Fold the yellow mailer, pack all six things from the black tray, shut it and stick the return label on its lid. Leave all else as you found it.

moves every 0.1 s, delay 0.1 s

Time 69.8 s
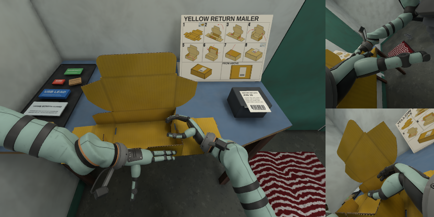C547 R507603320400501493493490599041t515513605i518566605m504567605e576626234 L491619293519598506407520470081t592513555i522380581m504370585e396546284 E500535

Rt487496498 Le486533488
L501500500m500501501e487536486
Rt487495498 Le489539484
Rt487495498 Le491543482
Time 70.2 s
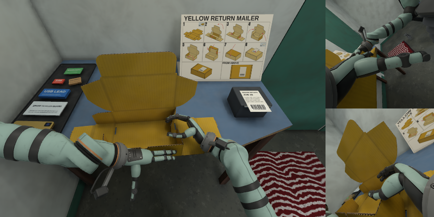C547 R507603320400501493493490599040t514513605i518566605m503566605e576626234 L491619294519598506407520470081t592513555i522380581m503371586e391561278 E500535

Rt487495498 Le494547480
Rt487494498 L501499500e498549477
Rt486494498m497500500 Le504552475
Le510555472
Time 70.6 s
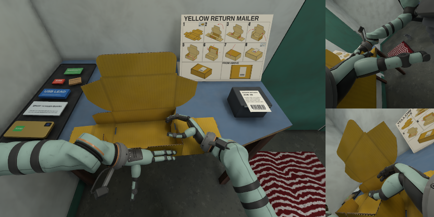C547 R507603320400501493493490599040t513513605i518566605m503566605e576626234 L491619293520598505407520470081t592513555i522380581m504371586e390583268 E500535

Rt486494498 L492499499500501501500e506543471
R500509499501500502500m497501500 L472498496500502503500e486507473
R499510499502500502500t487494497 L457498492499503505500e468477476
L451497491499503506500e464464475
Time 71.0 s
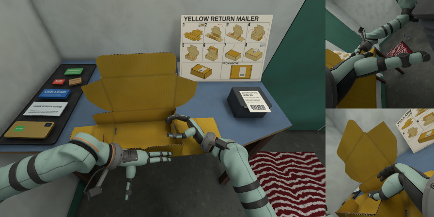C547 R507603320400501493493490599041t513513605i518566605m503566605e576626234 L482619292517598504406518472081t592513555i522380581m504371586e384588256 E500535

Rt486493497 L450497493498503506500e467460474
Rt486492498 L450496495498502506500e471457474
L450496496498501507500e476456474
Rt487491498 L450496497498501508500
